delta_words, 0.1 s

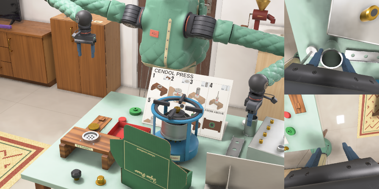R -305 719 1893, 0 100 0, -96 0 30, 69. L 553 914 1515, 0 100 0, -55 0 -84, 56. Base. Camera 992, 1 45 89, 100 -1 0

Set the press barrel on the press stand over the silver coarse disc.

R right 0 L right 1 up 7 close 10 B500500500
